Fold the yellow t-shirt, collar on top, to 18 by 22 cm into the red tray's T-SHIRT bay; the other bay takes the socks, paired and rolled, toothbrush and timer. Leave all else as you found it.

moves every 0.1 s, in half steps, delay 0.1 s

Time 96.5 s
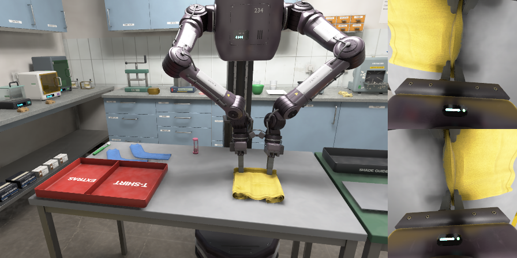C519 R547623474501596473482473405008e483510483 L574623469489596475517526595008e640505477

R497494500 L503492500
R497488500 L502486499
R497482500 L500480500
R499478498 L500478500e501486492
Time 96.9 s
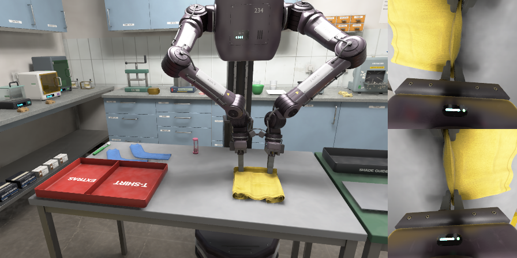C519 R547621474501596473482474405007e482509483 L575621468490596475517526595008e642504477

R499476498e496488493 L500476500
R499476498 L499476498
R499478498 L499478498
R499480498 L500480500
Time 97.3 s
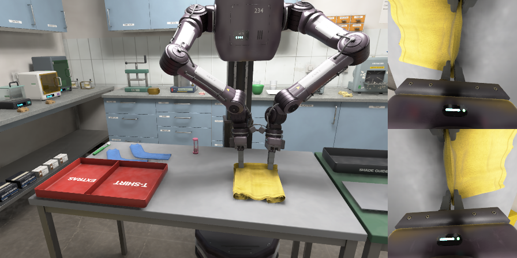C519 R546617473501596473482474405007e481507482 L575616468490596475517526595008e642501475

R497484500 L500482500
R500488500 L500488500
R501492502 L498494501
R500496503
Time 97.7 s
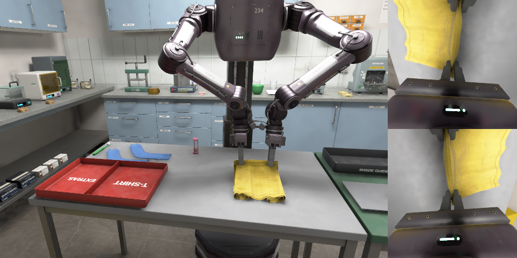C519 R546613473501596473481474405007e480506482 L575613467490596475517526595008e644500475

hold
hold
R499494498 L499494498
R499490496 L499488496499500498500
R498486494498500501500 L499484493
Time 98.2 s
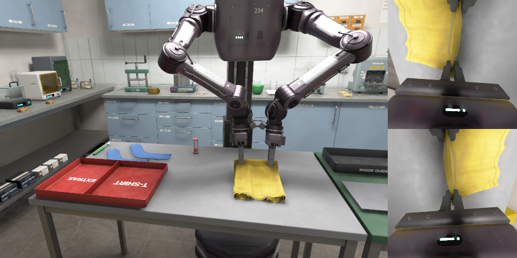C519 R546612472501596473482474405007e479506482 L574612467490596475517526595008e644499475

R498482491 L498482491
R498478488497500500500 L498478488498500501500
R497476487 L497476487
R494474487 L497474487497500500500
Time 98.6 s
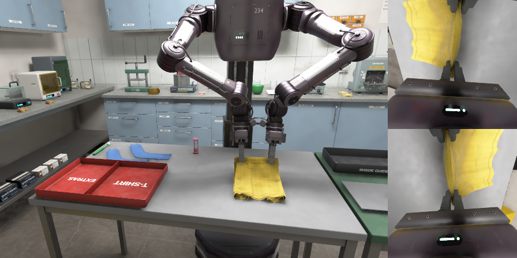C519 R546608470500596472482472406007e478504481 L574608464490596474517527595008e645497474

R497472487498500501500 L497474487
R497472487496500501500e501484492 L497472487497500500500
R495472485 L498470486497500500500
R497470487 L498468486496500501500
